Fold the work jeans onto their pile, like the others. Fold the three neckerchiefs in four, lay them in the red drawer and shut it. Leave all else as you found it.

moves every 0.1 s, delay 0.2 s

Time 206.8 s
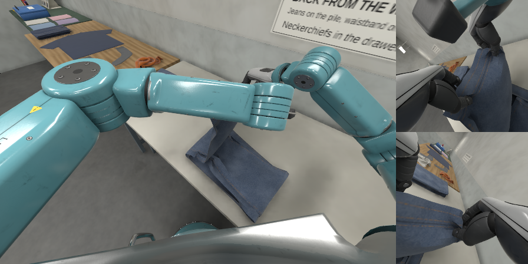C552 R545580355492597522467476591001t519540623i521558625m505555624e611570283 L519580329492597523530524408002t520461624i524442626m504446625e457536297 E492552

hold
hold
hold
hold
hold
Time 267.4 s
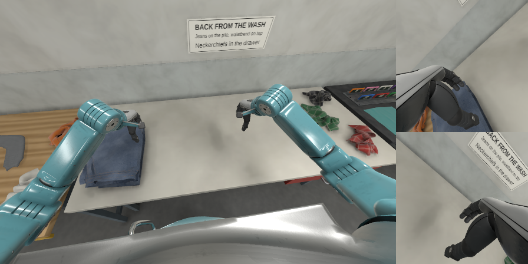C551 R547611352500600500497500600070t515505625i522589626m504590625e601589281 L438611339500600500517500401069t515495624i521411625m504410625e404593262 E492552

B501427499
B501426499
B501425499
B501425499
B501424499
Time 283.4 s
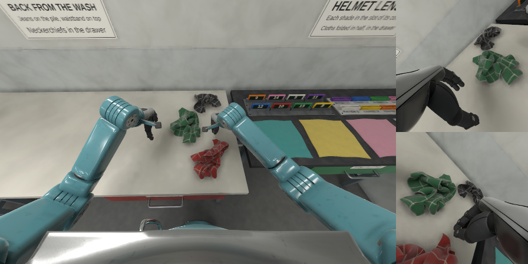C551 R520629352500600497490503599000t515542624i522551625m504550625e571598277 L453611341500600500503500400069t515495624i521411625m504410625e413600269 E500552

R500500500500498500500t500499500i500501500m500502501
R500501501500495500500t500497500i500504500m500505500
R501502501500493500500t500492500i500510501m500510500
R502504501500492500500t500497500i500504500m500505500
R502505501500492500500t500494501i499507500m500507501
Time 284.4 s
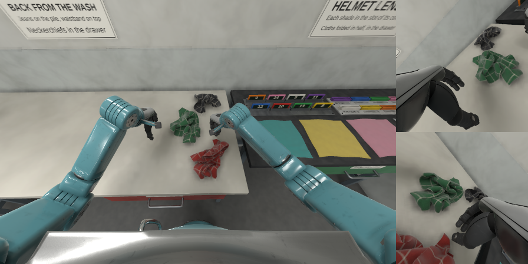C551 R520632353501600498470503595016t515531624i521563625m504563625e574597277 L453611341500600500503500400069t515495624i521411625m504410625e413600269 E500552

R501508501500491500500t500491500i500508500m500509500
R501508501500491500500t500497500i500502500m500503500
R501508500500492500500t500494500i500506500m500506500
R500509500500492500500t500493500i500507500m500507500
R500510500500492500500
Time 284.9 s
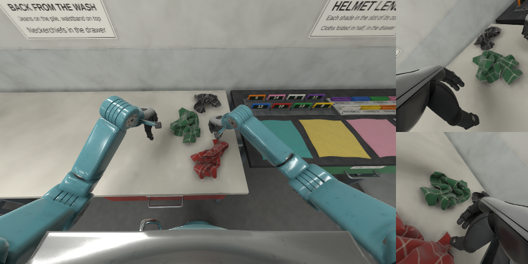C551 R521637353502600497454503589031t515524624i521570625m504570625e577596278 L453611341500600500503500400069t515495624i521411625m504410625e413600269 E500552

R500511500500493500500
R500513500500493500500m500501500
R500513500500494500500
R500512500500496501500
R500512499
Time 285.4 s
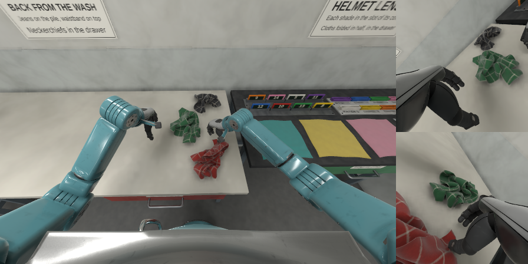C551 R521642353502600497444504582044t515517624i521576625m504577625e578595278 L453611341500600500503500400069t515495624i521411625m504410625e413600269 E500552

R500512499500499500500
R500510499
R500508500
R500506500
hold
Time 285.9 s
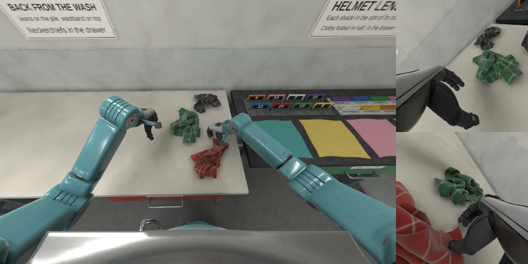C551 R521648353502600497441503581044t515517624i521576625m504577625e577596277 L453611341500600500503500400069t515495624i521411625m504410625e413600269 E500552

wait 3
R500501500
R500503500
R500504499
R500503499
R501503500
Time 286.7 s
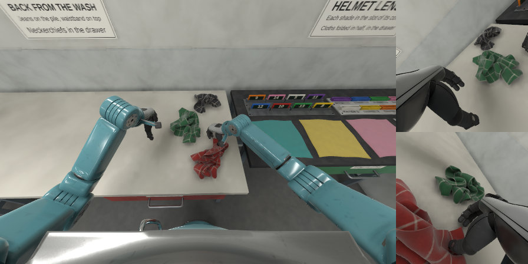C551 R521650353502600497441503581044t515517624i521576625m504577625e576596277 L453611341500600500503500400069t515495624i521411625m504410625e413600269 E500552

R501503500
R500503500
hold
hold
hold
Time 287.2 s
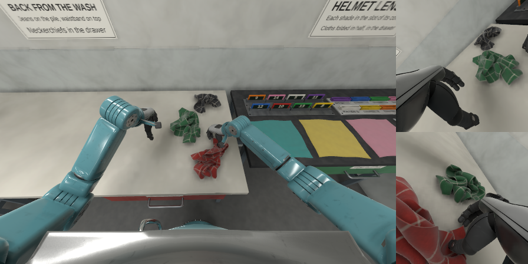C551 R521650353502600498441503581044t515517624i521575625m504576625e576597277 L453611341500600500503500400069t515495624i521411625m504410625e413600269 E500552

hold
Ri500501501
hold
Rt500503500i500498500m500498500
Rt501508499i500496499
R501504499t501517497i500490498m500495499
Rt502522495i500485497m500493498
Rt501515497i500490498
R501503500t500504500i500496500m500495500
Rt499496502i500501501
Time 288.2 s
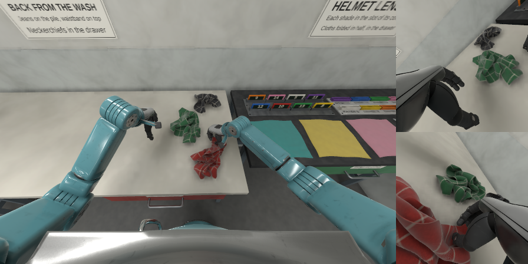C551 R521651353502600498441503581016t516536621i521563623m504570623e576597276 L453611341500600500503500400069t515495624i521411625m504410625e413600269 E500552

R500503500t499494502i500503501
Rt499495502i500503502
R501504499t499495502m500500502
Ri500504501m500500501
Rt500495501i500505501m500501501
Rt500492501i500507501m500503501
R501504499t500490501i500507501m500505501
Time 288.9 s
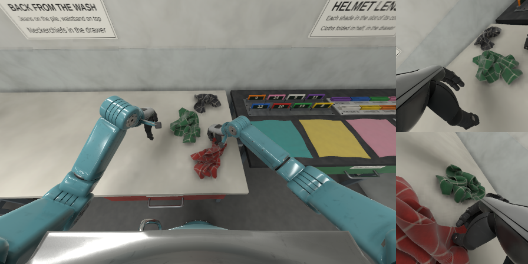C551 R521651353502600498441503581017t515533623i521563624m504566624e576597277 L453611341500600501503501400069t515495624i521411625m504410625e413600269 E500552

Rt500491501i500508501
Rt500493501i500508501m500505501
Rt500495501i500508502m500505501
hold
R501503499t500501500i500502501m500499501
Rt500506499i500501500m500499500
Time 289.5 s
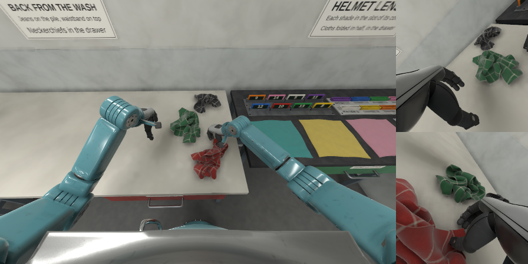C551 R521651353502600498441503581032t515522625i521568625m504571625e576597277 L453611341500600501503501400069t515495624i521411625m504410625e413600269 E500552

Rt501514497i500495499m500496499
Rt502519495i500490497m500494498
R501504499t501517495i500490497m500494498
Rt501509497i500493498m500496499
Rt500500501i500499501m500498501
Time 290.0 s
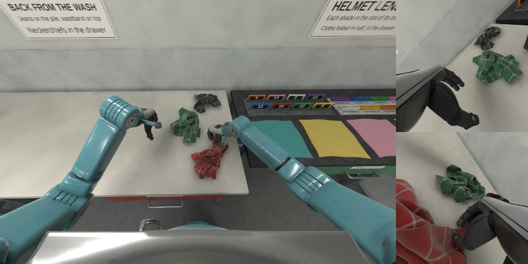C551 R521651353502600498441503581012t516537621i521562623m504567624e576597276 L453611341500600500503500400069t515495624i521411625m504410625e413600269 E500552

R500503500t498483505i500509503m500504503
Rt498486505i500507503m500502503
Rt499495502i500505502m500503502
Rt501507499i500498500m500500501
Rt502517495i500492498m500497499
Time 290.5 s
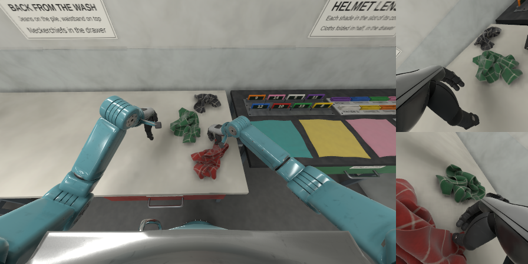C551 R521651353502600498441503581017t515531624i521562624m504564624e576597277 L453611341500600501503501400069t515495624i521411625m504410625e413600269 E500552

Ri500492498m500497499
R501504498t502519492i500487496m500494498
Rt502516493i499489496m500494498
Rm500494498
R501504499t502513494i499488495
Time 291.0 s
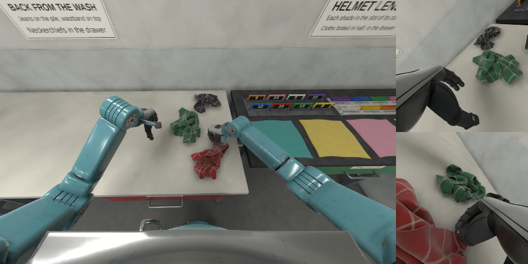C551 R521651353502600498441503581000t516547619i521556623m504559623e576597276 L453611341500600500503500400069t515495624i521411625m504410625e413600269 E500552

Rt503514494i500487495m500497500
Rt503514493i500486495
Rt503514493m500497500
Rt503515493i498485494m500497499
Rm500497499
hold
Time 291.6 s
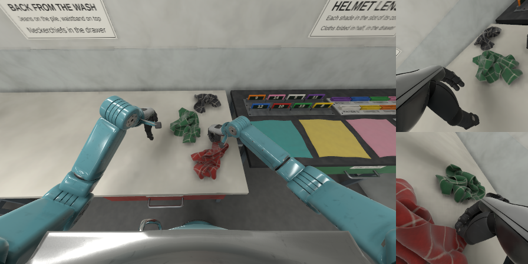C551 R521651353502600498441503581000t515549619i522555624m504554622e576597277 L453611341500600500503500400069t515495624i521411625m504410625e413600269 E500552

R502504499t504516492i500485494m500497499
hold
Ri499484493
Ri498484493m501497499
R501504499t504516492
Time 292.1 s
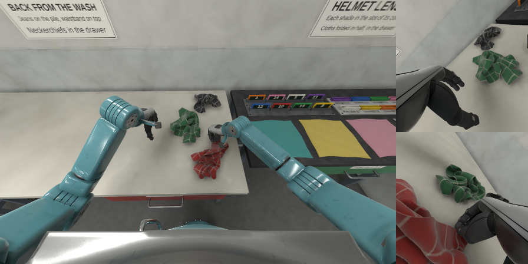C551 R521651353501600498441503581000t515550620i522555624m504553622e576597276 L453611341500600500503500400069t515495624i521411625m504410625e413600269 E500552

R500500501500500500500t501491505i501501501m500503503
R499500499t500493505i499499501m500500503
Rt500495504i499498501m500499502
Rt500501501i500496500m500496500
Rt501504500i500495500m500495500
